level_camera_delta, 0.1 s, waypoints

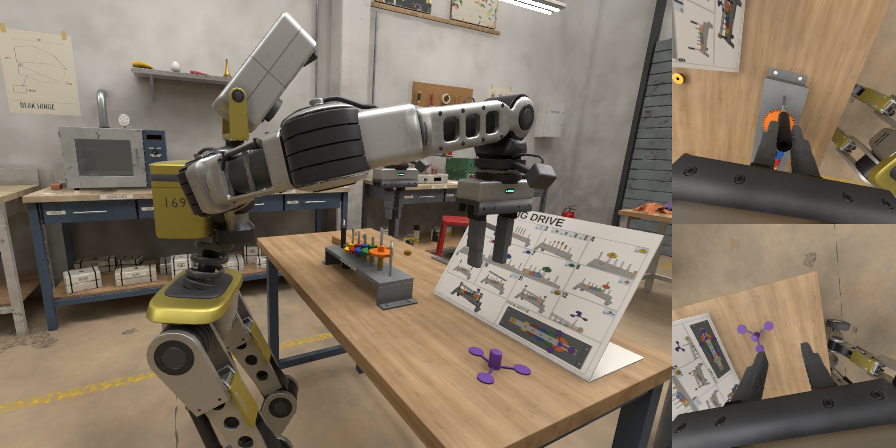R 242 161 513, 0 100 0, -91 0 -41, 43. L 155 167 892, 0 100 0, -91 0 -42, 17. Base. Camera 407, 1 22 98, 100 -2 0

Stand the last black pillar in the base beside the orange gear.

R500500499500500500500 L502513496500500500483
